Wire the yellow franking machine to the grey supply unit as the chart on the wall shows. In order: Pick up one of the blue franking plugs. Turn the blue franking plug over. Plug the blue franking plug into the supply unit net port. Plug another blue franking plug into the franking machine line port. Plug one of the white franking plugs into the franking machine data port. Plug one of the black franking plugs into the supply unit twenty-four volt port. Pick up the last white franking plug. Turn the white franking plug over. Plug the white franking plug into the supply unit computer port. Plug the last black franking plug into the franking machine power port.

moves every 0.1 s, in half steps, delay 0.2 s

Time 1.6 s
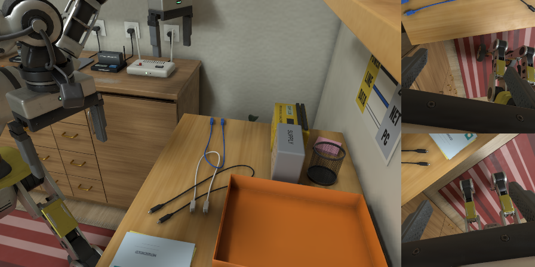C534 R448577345500600500444500417110e389534306 L483558433500600500444500417110e426523473

hold
R500494500 L500494500
R500480500e500482500 L500480500e500482500
R500466500e500464500 L500464500e500464500
R500458500e500456500 L500458500e500456500
R500462500e500460500 L500462500e498460501
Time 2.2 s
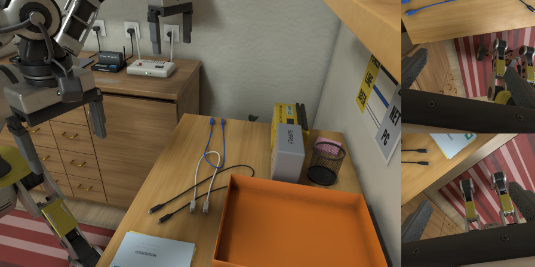C534 R448574345500600500444500417110e389532306 L483554433500600500444500417110e426522473

R500472500e502468499 L500472500e500468503
R500488500
hold
hold
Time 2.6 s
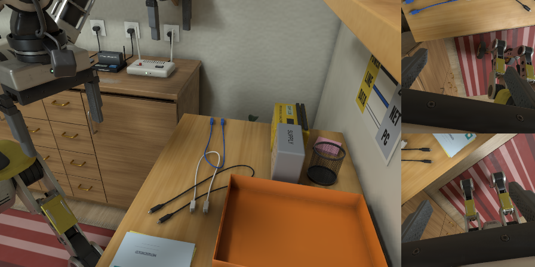C534 R448566345500600500444500417110e389523306 L483547433500600500444500417110e426513473

hold
hold
hold
L501502504500498500500
L503506513499496498500
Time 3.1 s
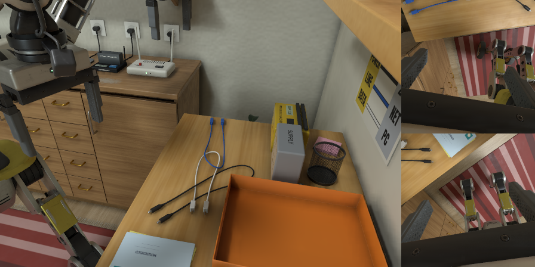C534 R448567345500600500444500417110e389523306 L483547433500600500444500417110e426513473

L503512526499492498500
L504520536499486498500
L504530543497482497500
L507538549499482496500e490538542
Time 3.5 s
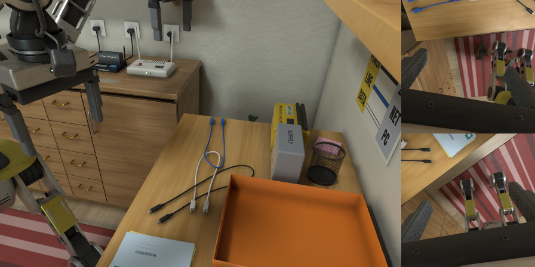C534 R448567345500600500444500417110e389523306 L484549437501600499448500414110e426514475

L508548551497480497500e493546545
L508558548496478498500e496554545
L509566542497480497500e498562545
L510574531496482495500e503568542
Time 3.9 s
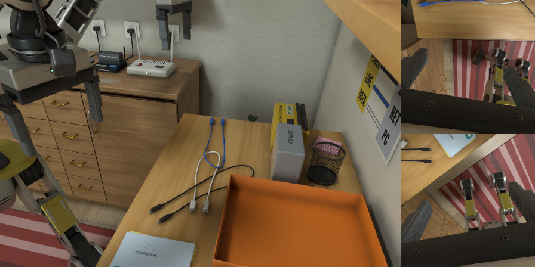C534 R448567345500600500444500417110e389523306 L485559448504600497462499408110e424522484

L511578514496484495500e508572535
L513580497496488495500e516574529
L515576480495492494500e522574521
L516570463495496491500e530576511
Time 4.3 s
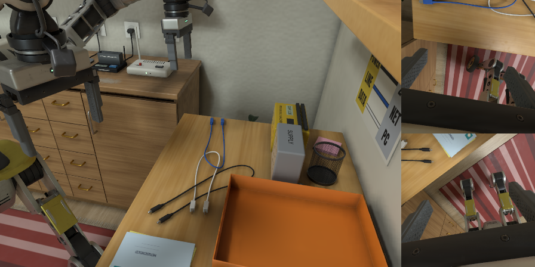C534 R448567345500600500444500417110e389523306 L488575453508600495474497403110e424537493

L518564446497500490500e535568502
L518552434497504487500e542558491
L516540425497506484500e545556486
L514528419496508483500e546546480
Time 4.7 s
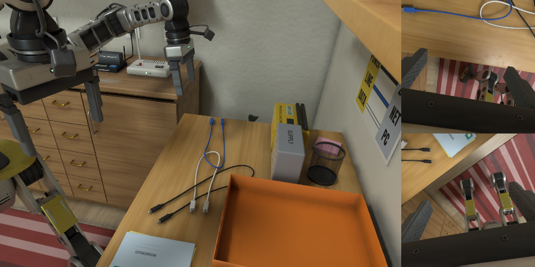C534 R448567345500600500444500417110e389523306 L491590444515599492476495403110e431553496

L512516417496510483500e545532476
L508508418498512481500e542526473
L505500424496512480500e538518474
L504494432495510481500e532512476
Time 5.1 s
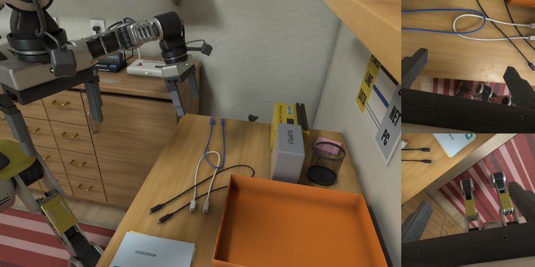C534 R448567345500600500444500417110e389523306 L494596426527596488469497405110e441563491

Re499498498 L501492442496508485500e528504477
L498492453497508487500
L498490463498506488500
L499496477499504493500
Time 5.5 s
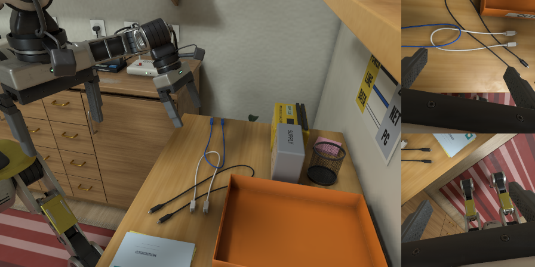C534 R448567345500600500444500417110e389523306 L495595412538591483462499407110e448566486

L500498490
hold
hold
L500500500
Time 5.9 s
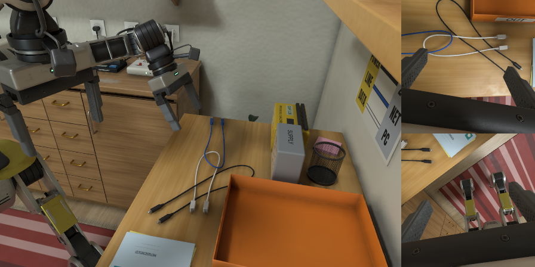C534 R448567345500600500444500417110e389523306 L494594408542589482459500409110e451567483

hold
B500500503
B500500510
B501500521
B501500533
R501500502 L500500503 B501500544
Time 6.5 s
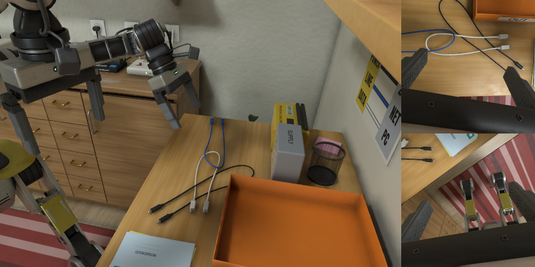C534 R449567347500600500446500416110e390523306 L494594410542589483461500408110e450567484

B501500553
R500500503 B502500560
B502500567
B502500572
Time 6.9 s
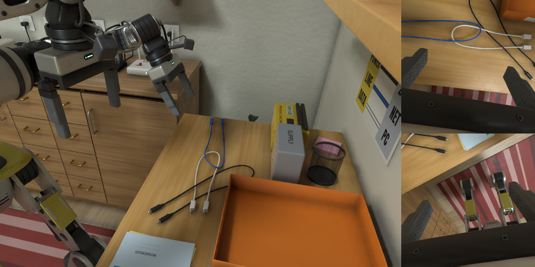C534 R455567361500600500458500409110e401523311 L490594430544589489475500403110e437567495

L500500503 B502500575
B502500577
B502500577
B502500576
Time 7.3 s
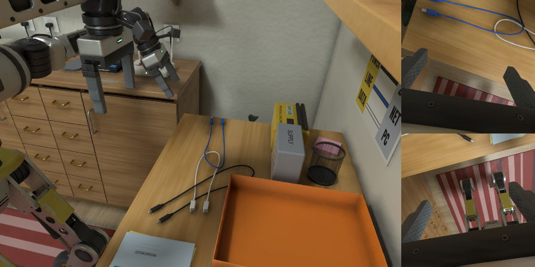C534 R460567383500600500480500402110e418523322 L479594458545589499497500400110e413567510

B502501572
B502501567
B502500560
B501500552
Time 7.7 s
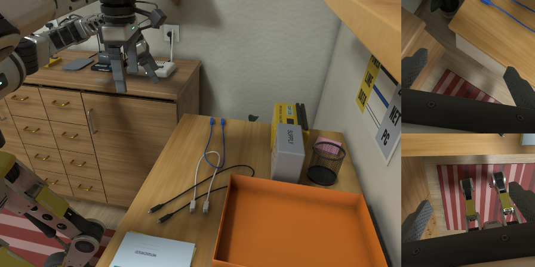C534 R460567406500600500502500400110e433523337 L461594483545589509520500402110e385567519

L500500497 B501500542
L502500499 B501500532
R502500499 B501500522
L502500499 B500500511
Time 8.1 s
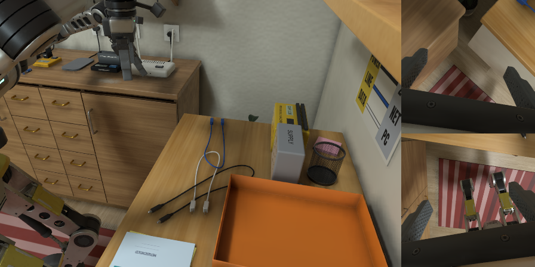C534 R457567420500600500517500401110e441523350 L447594497543589515534500406110e364567521

R500500497 L502500499 B506500503
B517500499
B527500499
B526500500
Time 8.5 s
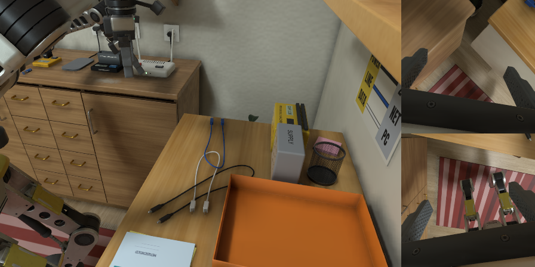C534 R457566423500600500520500402110e444523353 L445593500542589517537500407110e360567521

B514500500
B503500495
B499500483
B500500469
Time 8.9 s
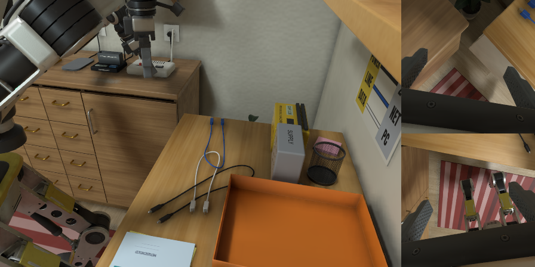C534 R467567425500600500520500402110e453523355 L455594501542589517537500407110e370567523

R504502499 L503500497 B501500456
L503500497 B502500446
B502500438
R500500497 B503500431
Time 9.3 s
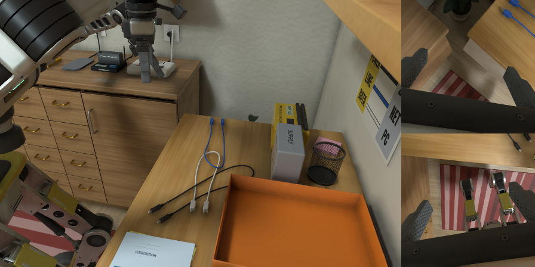C534 R470567414500600500509500400110e449523348 L466594492544589512527500404110e381567523

B503500427
L500500497 B503499426
B503499428
B502500432
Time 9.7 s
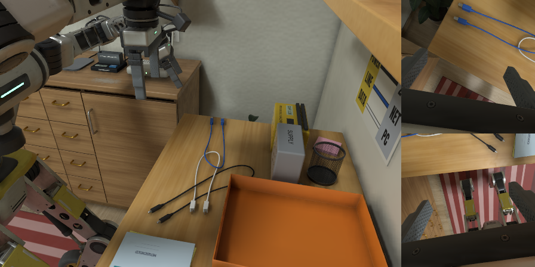C534 R473567393500600500488500401110e440523332 L486594469545589503505500400110e410567518

B502500439
B502500448
R501500502 L500500503 B502500458
L500500503 B501500470
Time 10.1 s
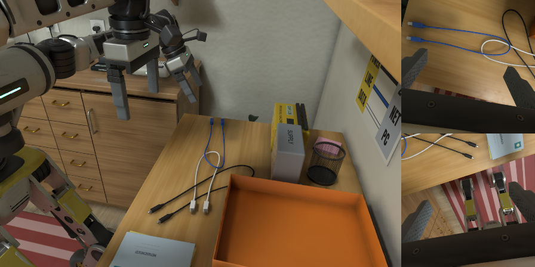C534 R472567372500600500468500405110e427523319 L500594444545589494485500401110e436567507

B500500484
R500500503 L498500504
L500500503
hold
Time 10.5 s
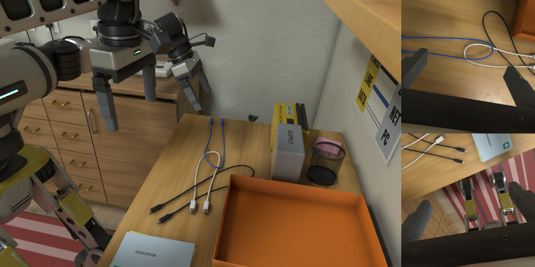C534 R471567364500600500461500408110e420523314 L504594434544589490478500402110e447567500

hold
hold
hold
R497506497508506501497 L506506511500488500495
R495514494517516502490 L511512522500476500485
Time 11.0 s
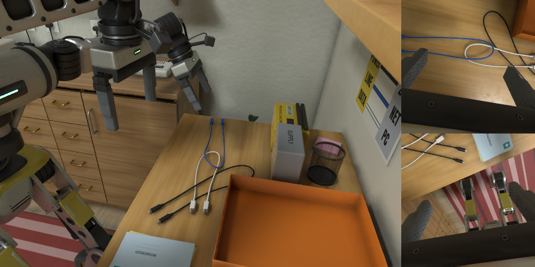C534 R471567365500600500461500408110e421523315 L504594435544589490478500402110e447567501

R491522489527524504500 L515518534500462500500
R490526488534530503492 L520524546500450500487
R489532486541536503500 L525528552500440500500
R489534483545540504492 L526530557500434500488
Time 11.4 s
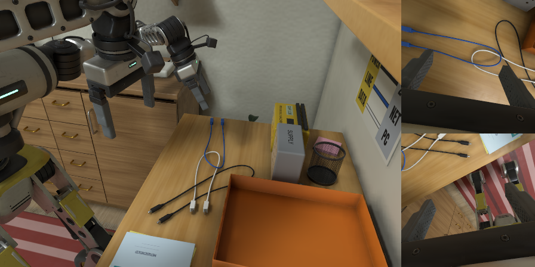C534 R470570363499599515449513415092e419526307 L507597441545589500500500400083e447567501

R488534482548540505500e458548411 L525530559500432500500
R488534482548540505491e450550417 L525530559500434500487
R489532480546540506500 L523530559502434499500
R492532481548542508492 L521530558502434499488
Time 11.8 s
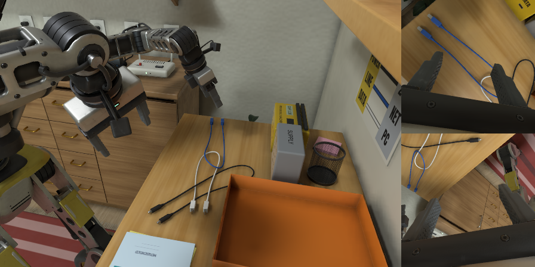C534 R467578360506588547427536443075e412535288 L513603454540589521548500412058e449569499

R493532479548542505500 L521532558500432500500
R492532478548540505492 L522532555500432500488
R492530475548540505500 L522530555500434500500
R494530474548542505492 L520534553500438500493
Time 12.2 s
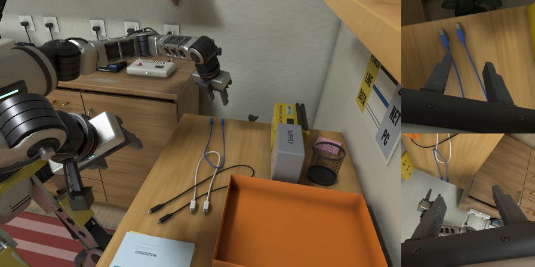C534 R465585355522567571413546484059e399549272 L518610466524589538585500448033e453571496

R494530474546542506500 L514548543500448500500e519510482
R493530472546540506491 L511562530502460499500
R494530471548540505500 L507558515502480499500
R496528470547540503492 L501548504500494500500
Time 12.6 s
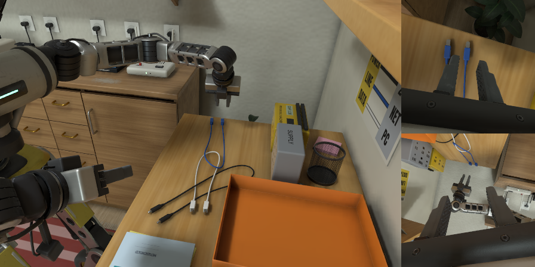C534 R464592350544540580413540528042e383562264 L521620477505589545599500489026e458574492

R494524474537534504500 L500526500
R496520480528526503500 L500508500
R498518481525522502500
R496518483525522502494
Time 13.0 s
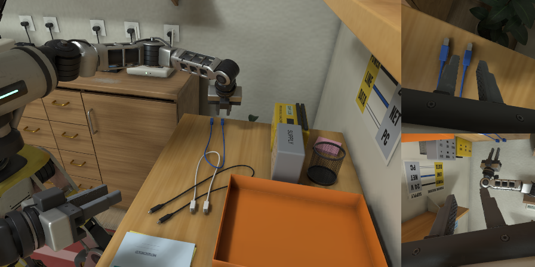C534 R462597344565518574424524561034e369576262 L522628478502589545600500495026e459577490

R496518483525522502500
R496518483525522502500
R497516484523518502500
R497512487517514502500
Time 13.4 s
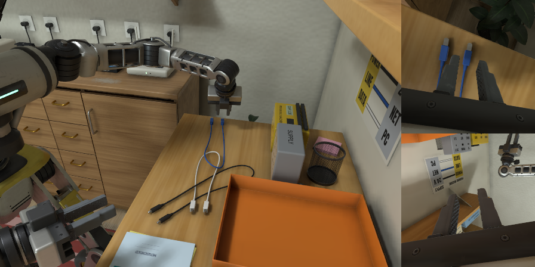C534 R462601340577506564436509576028e360590264 L522628478502589545600500495026e459577490

R500508490508510501500
R500504497503504500497
R500502500503500500497
hold
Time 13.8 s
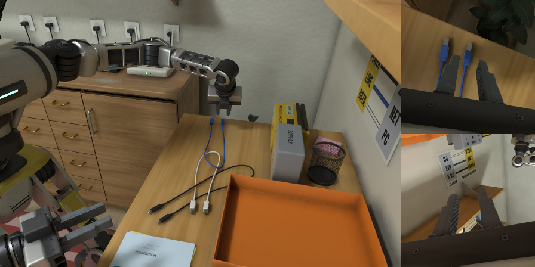C534 R461603337582500557443501582027e354600269 L522628478502589545600500495026e459577490

R498500501500500500500
hold
hold
L501516502
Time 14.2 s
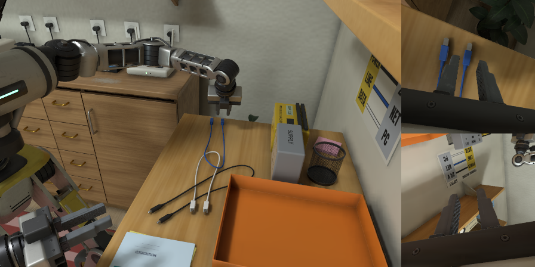C534 R461603337582500557443500582025e354601270 L522628478502589545600500495026e459577490

L501530504500498500500
L502538506
L501536504
L500530503
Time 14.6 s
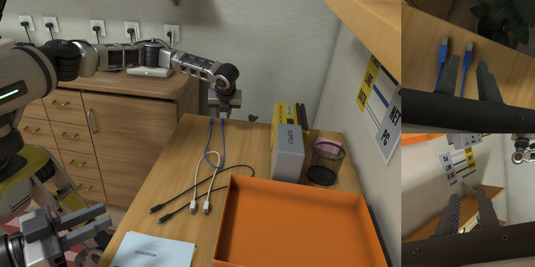C534 R461603337582500557443500582025e353600270 L522632479502589545600500495026e459578490

L500524500
hold
L500504500
hold
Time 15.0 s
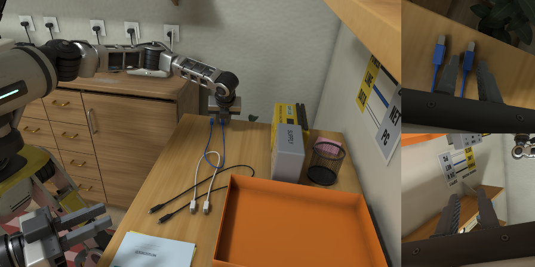C534 R461603337582500557443500582025e354600270 L522638479502589545600500496026e459580489

L500500500500500500474
hold
hold
hold
hold
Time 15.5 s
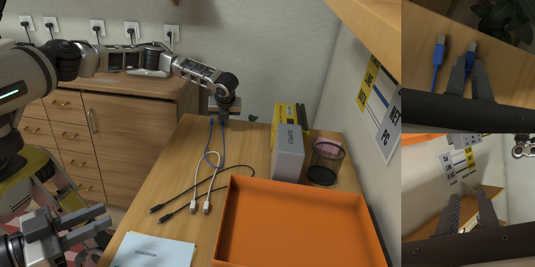C534 R461603337582500557443500582025e353600270 L522639479502589545600500496011e459580489

hold
L500476500
L499452498
L499434493500510500500
L499430486500524500500
